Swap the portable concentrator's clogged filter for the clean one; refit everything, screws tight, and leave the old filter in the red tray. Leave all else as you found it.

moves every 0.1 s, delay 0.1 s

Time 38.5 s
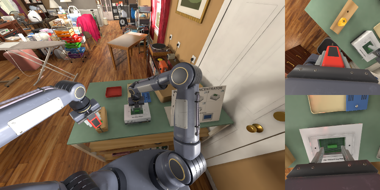C547 R491659358500600500599500513057e544553325 L440617310500600500566500575042e424534239

R500517501500500501500
R500518501
R500513501
R500509501
R501506501
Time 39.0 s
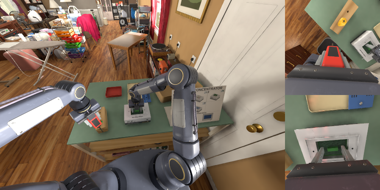C547 R491666358500600500599500513057e542556328 L440617310500600500566500575042e424534239

R501504502
hold
hold
hold
R501501501500500500467
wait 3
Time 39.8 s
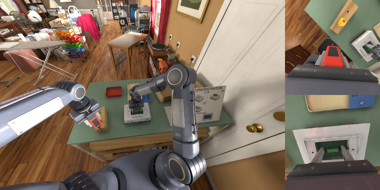C547 R491667358500600500599500513052e542556328 L440617310500600500566500575042e424534239

hold
hold
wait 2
R501499501
R501496501
R500490501
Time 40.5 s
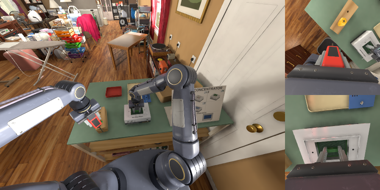C547 R491666358500600500599500513035e542556328 L440617310500600500566500575042e424534239

R500485501
R501480501
R500478503
R499480511
R498485522
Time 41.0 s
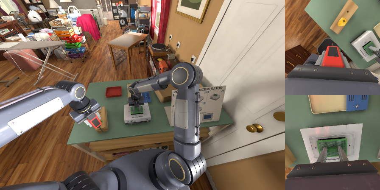C547 R491656358500600500599500514035e545552324 L440617310500600500566500575042e424534239

R496495538
R493503551
R492506557
R492507557
R493511555
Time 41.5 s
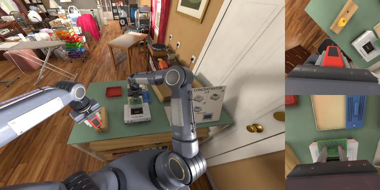C547 R487655381500600499599500513035e538565335 L440617310500600500566500575042e424534239

R494518552
R495532543
R496544529
R498545515
R500538506e495521507
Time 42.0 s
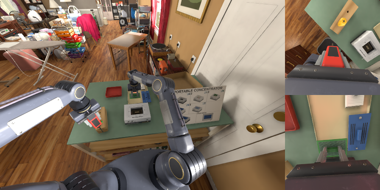C547 R484669402500600499599500513035e529587344 L440617310500600500566500575042e424534239

R501527502
R501520501
R500512501
R500507501
hold
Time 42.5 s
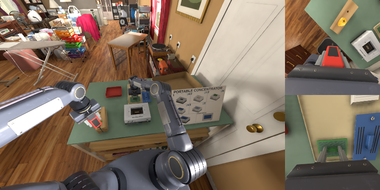C547 R484680402500600500599500513035e529592346 L440617310500600500566500575042e424534239

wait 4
R500501501
hold
hold
hold
R500501502500500500522
hold
hold
R501502501
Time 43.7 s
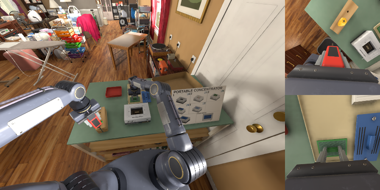C547 R484680403500600500599500513049e528592346 L440617310500600500566500575042e424534239

hold
hold
hold
hold
R500487501
R500471501
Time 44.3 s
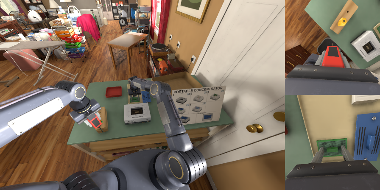C547 R484679402500600500599500513057e529591345 L440617310500600500566500575042e424534239

R501457500
R502452495
R504459480
R506470464
R509484452
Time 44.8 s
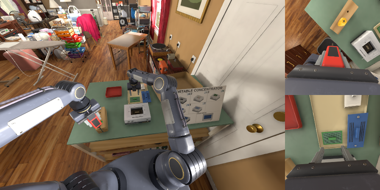C547 R485657394500600501599500513057e534572339 L440617310500600500566500575042e424534239

R510495447e519462477
R510500444e517466477
R509501447e513471477
R508501453499500500500
R507501463
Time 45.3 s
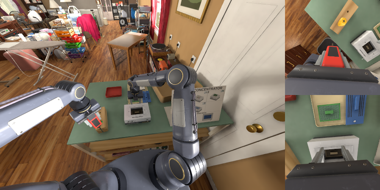C547 R490655366500600501599500513057e544555327 L440617310500600500566500575042e424534239

R505501476
R503502485
R502507494
R501512499
R501512501
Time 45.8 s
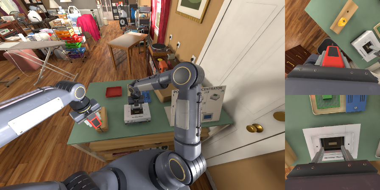C547 R491657358500600500599500513057e544552324 L440617310500600500566500575042e424534239

R501508501
R501504501
hold
hold
R501514502
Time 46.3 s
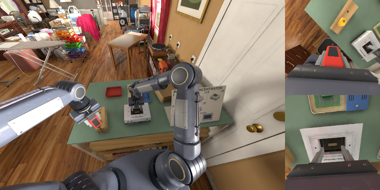C547 R491659358500600500599500513057e544553325 L440617310500600500566500575042e424534239

R501525502
R502527501
R501521501
R501515501
R501510501
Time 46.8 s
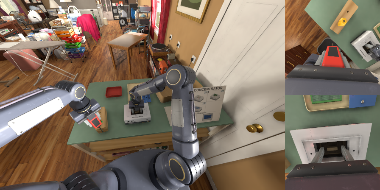C547 R491670358500600500599500513057e541558329 L440617310500600500566500575042e424534239

R501505501
hold
hold
R500501501500500500467
hold
hold
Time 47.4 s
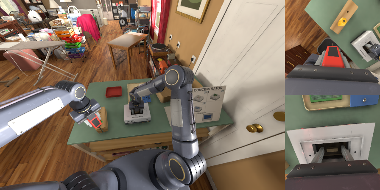C547 R491671358500600500599500513057e540558330 L440617310500600500566500575042e424534239

hold
hold
hold
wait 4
R501499502
R501495502
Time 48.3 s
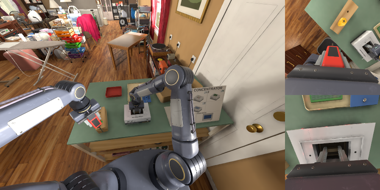C547 R491671358500600500599500513035e540558329 L440617310500600500566500575042e424534239

R501484501
R501472501
R501462501
R501460502
R504462503499501500500
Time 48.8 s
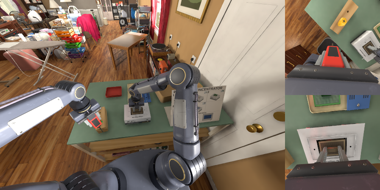C547 R491657358500600501599500513035e545551323 L440617310500600500566500575042e424534239

R508469504499502500500
R516468507499503500500
R523465511500505500500
R527461512500506500500e520489483
R527462512500506499500
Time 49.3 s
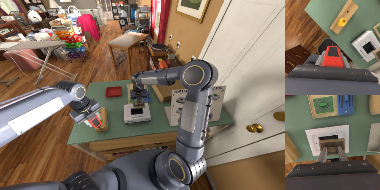C547 R499638361500600500600500507035e554545315 L440617310500600500566500575042e424534239

R528461513500506499500
R526463512499505500500
R525466511499505500500
R521472509500504500500
R515480507500503500500
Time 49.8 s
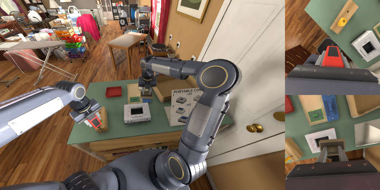C547 R512618366500600500600500497035e561541308 L440617310500600500566500575042e424534239

R510487505
R506494504500501500500
hold
hold
hold
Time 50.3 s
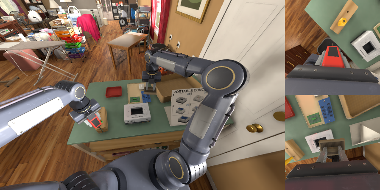C547 R516613368500600500600500495035e562541307 L440617310500600500566500575042e424534239

B500500502
B500500509
B501501520
B501501530
B501502540
B501502549
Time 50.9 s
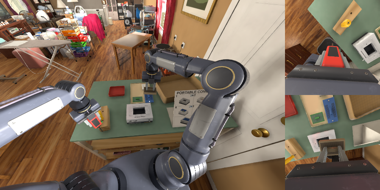C547 R515613368500600500600500495035e560541308 L440617310500600500566500575042e424534238

B501503557
B502503565
B502503571
B502503574
B502504577
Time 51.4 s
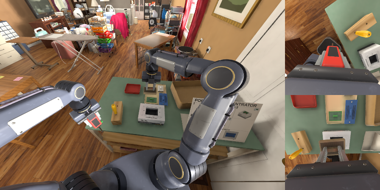C547 R516613368500600500600500495035e559541308 L440617310500600500566500575042e424534237

R500500501 B502504580
B502504582
R497497495 B502504582
B501504579
B501504575
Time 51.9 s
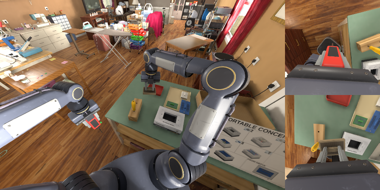C548 R514613366500600500600500495035e558540305 L438617308500600500566500575042e422534233

B502503571
B502503565
B502503559
B501502551
B501501541
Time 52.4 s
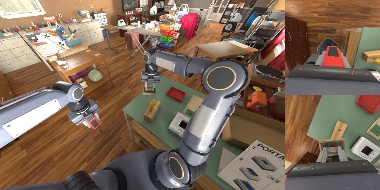C548 R514613366500600500600500495035e559540304 L438617308500600500566500575042e422534234

B501501532
B501501522
B500501511
hold
hold
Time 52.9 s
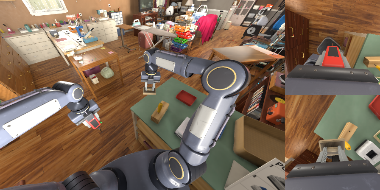C548 R514613366500600500600500495035e560540303 L438617308500600500566500575042e422534235

hold
hold
hold
R512504503500502500500
R525509508500505500500
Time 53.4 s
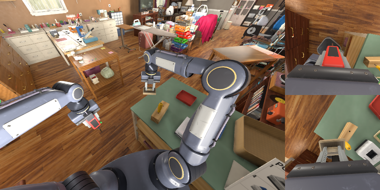C548 R516613366500600500600500494035e561540303 L438617308500600500566500575042e422534235

R537514512500508500500
R544517515500510500500
R546518516501510500500
R547518516501510500500
R547517516500510500500
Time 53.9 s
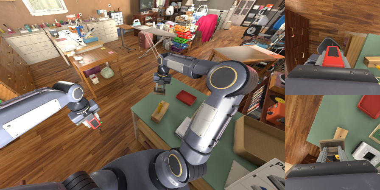C548 R538623375500600500597500477035e566542304 L438617308500600500566500575042e421534235

R547518516500510500500
R547519516500510499500
R546518516501510499500
R547518516501510500500
R548518516501510500500
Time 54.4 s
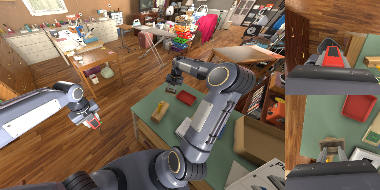C548 R563633384500600500592500460035e571547310 L438617308500600500566500575042e421534235

R547518516500510499500
R546518516500510499500
R546518516501511500500
R546518516501510500500
R546518516501510500500
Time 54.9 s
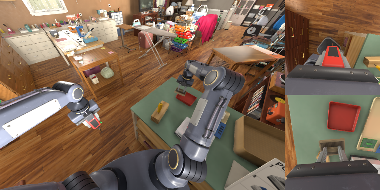C548 R587643393500600500582500443035e576558320 L438617308500600500566500575042e421534235

R546518516500510499500
R545520515500510499500
R542523515501510500500
R530526510501507500500
R518527506
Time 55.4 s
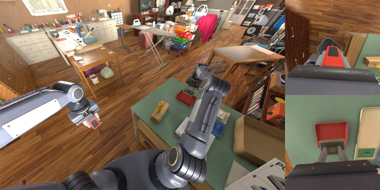C548 R609655401500600500571500430035e583576330 L438617308500600500566500575042e421534235

R507522502501501499500
R501514500
R499510499
R499509499500500500500
R500508498
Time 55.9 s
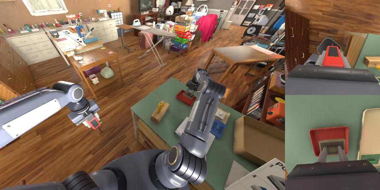C548 R611664402500600501571500429035e584581332 L438617308500600500566500575042e421534235

R500504499
R499502499
hold
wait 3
R500498498
R499497497
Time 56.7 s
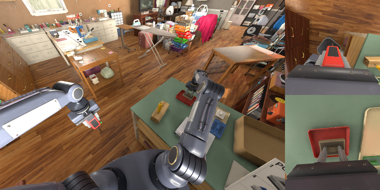C548 R611666402500600500571500429035e585582332 L438617308500600500566500575042e421534235

R498496497
hold
hold
hold
R500502499
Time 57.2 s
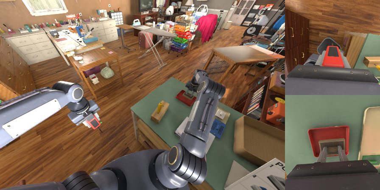C548 R611665402500600500571500429035e584581332 L438617308500600500566500575042e421534235

R500507499
R500517500
R500523500e505516505
R500521499
R499512499500500500500
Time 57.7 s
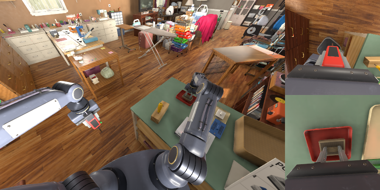C548 R611674402500600500571500429035e586586333 L438617308500600500566500575042e421534235

R499505498
R499502499
R500501499
hold
hold
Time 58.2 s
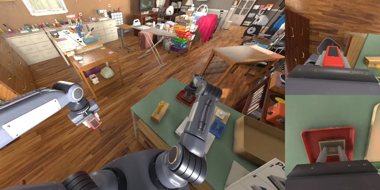C548 R611676402500600500571500429035e586587334 L438617308500600500566500575042e421534235

hold
R499499498500500500522
hold
hold
hold
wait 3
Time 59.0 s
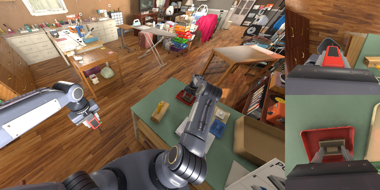C548 R611676402500600500571500429057e586587334 L438617308500600500566500575042e421534235

hold
R499485499
R500469499
R502455497
R505452494500501500500
R510464491500508500500
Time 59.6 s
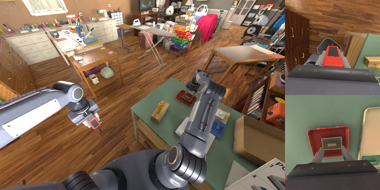C548 R612660401500600500570500429057e585579330 L438617308500600500566500575042e421534235

R515482487500515500500
R521494483500519500500
R522498481500519500500
R524499480500519500500
R524499480500519500500
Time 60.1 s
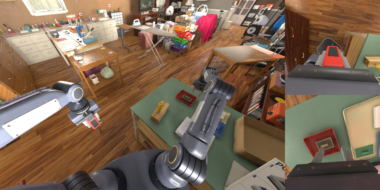C548 R623656393500600500545500411057e589575326 L438617308500600500566500575042e421534235

R524498480500519500500
R523498480500519500500
R524499480500519500500
R523499481500518500500
R524499481500518500500
